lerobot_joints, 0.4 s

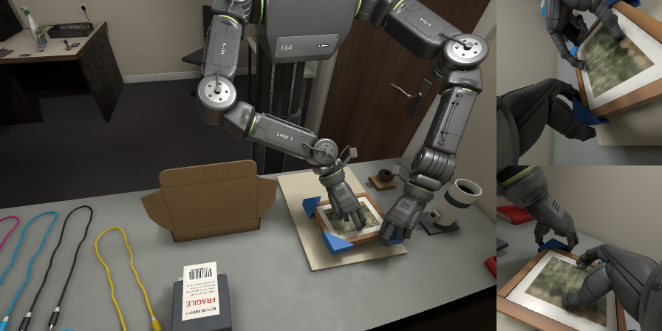R joints 59 23 -97 87 18 -44 104, 539 32 91, 3 42 -91, 100 0 3, 61, tips 13 2 105, 20 76 106, 5 76 105, -8 34 56, -18 33 50. L joints 74 27 -114 66 95 -20 -35, 608 115 74, 22 15 -96, -39 92 5, 54, tips 13 -6 105, 19 -72 106, 5 -73 106, -8 -33 56, -17 -33 50. Torso joints 885. Base. Camera 879 -330 650, -72 14 -68, 19 98 0
{"right_j1.pos": 59.4, "right_j2.pos": 22.5, "right_j3.pos": -96.9, "right_j4.pos": 86.7, "right_j5.pos": 17.6, "right_j6.pos": -43.9, "right_j7.pos": 104.3, "right_grip.pos": 76, "right_thumb_x.pos": 12.7, "right_thumb_y.pos": 2.2, "right_thumb_z.pos": 104.6, "right_index_x.pos": 20.0, "right_index_y.pos": 75.6, "right_index_z.pos": 105.8, "right_middle_x.pos": 5.1, "right_middle_y.pos": 76.1, "right_middle_z.pos": 105.2, "right_ring_x.pos": -8.2, "right_ring_y.pos": 33.9, "right_ring_z.pos": 55.5, "right_little_x.pos": -17.8, "right_little_y.pos": 32.8, "right_little_z.pos": 50.2, "left_j1.pos": 74.3, "left_j2.pos": 26.7, "left_j3.pos": -113.8, "left_j4.pos": 66.0, "left_j5.pos": 95.4, "left_j6.pos": -19.8, "left_j7.pos": -35.1, "left_grip.pos": 67, "left_thumb_x.pos": 12.8, "left_thumb_y.pos": -6.0, "left_thumb_z.pos": 104.8, "left_index_x.pos": 19.5, "left_index_y.pos": -72.0, "left_index_z.pos": 105.6, "left_middle_x.pos": 5.0, "left_middle_y.pos": -73.2, "left_middle_z.pos": 105.7, "left_ring_x.pos": -7.9, "left_ring_y.pos": -33.4, "left_ring_z.pos": 55.6, "left_little_x.pos": -17.4, "left_little_y.pos": -32.6, "left_little_z.pos": 49.8, "t1.pos": 885.2, "forward.pos": 0.0, "left.pos": 0.0, "turn_left.pos": 0.0}

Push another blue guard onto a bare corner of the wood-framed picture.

{"right_j1.pos": 59.4, "right_j2.pos": 22.3, "right_j3.pos": -97.1, "right_j4.pos": 86.2, "right_j5.pos": 18.2, "right_j6.pos": -43.6, "right_j7.pos": 104.0, "right_grip.pos": 76, "right_thumb_x.pos": 12.8, "right_thumb_y.pos": 2.2, "right_thumb_z.pos": 104.6, "right_index_x.pos": 19.9, "right_index_y.pos": 75.8, "right_index_z.pos": 105.8, "right_middle_x.pos": 4.5, "right_middle_y.pos": 76.1, "right_middle_z.pos": 106.1, "right_ring_x.pos": -9.1, "right_ring_y.pos": 33.9, "right_ring_z.pos": 55.5, "right_little_x.pos": -18.1, "right_little_y.pos": 32.9, "right_little_z.pos": 49.7, "left_j1.pos": 78.0, "left_j2.pos": 25.9, "left_j3.pos": -120.9, "left_j4.pos": 70.0, "left_j5.pos": 79.3, "left_j6.pos": -16.2, "left_j7.pos": -8.6, "left_grip.pos": 67, "left_thumb_x.pos": 13.0, "left_thumb_y.pos": -5.7, "left_thumb_z.pos": 104.8, "left_index_x.pos": 19.0, "left_index_y.pos": -72.2, "left_index_z.pos": 105.6, "left_middle_x.pos": 5.3, "left_middle_y.pos": -72.7, "left_middle_z.pos": 105.7, "left_ring_x.pos": -8.0, "left_ring_y.pos": -33.3, "left_ring_z.pos": 55.5, "left_little_x.pos": -17.2, "left_little_y.pos": -32.6, "left_little_z.pos": 49.8, "t1.pos": 884.9, "forward.pos": -0.2, "left.pos": 0.0, "turn_left.pos": 0.0}
